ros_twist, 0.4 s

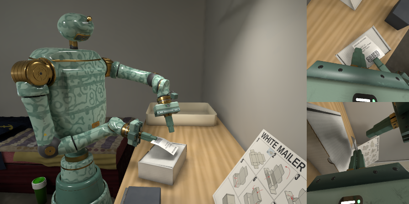R 479 -13 137, 99 -1 -16, 16 -1 99, 0. L 549 21 179, 35 -34 -87, -77 -64 -6, 0. Base. Camera 786 -781 502, -36 90 -23, 93 37 -1

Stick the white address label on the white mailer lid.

right_twist: {linear: {x: -0.017, y: 0.009, z: -0.092}, angular: {x: 0.00, y: 0.05, z: -0.03}}
right_gripper: {position: 0.000}
left_twist: {linear: {x: 0.053, y: -0.072, z: -0.146}, angular: {x: -0.01, y: -0.18, z: 0.00}}
left_gripper: {position: 0.000}
cmd_vel: {linear: {x: 0.000, y: 0.000}, angular: {z: 0.000}}
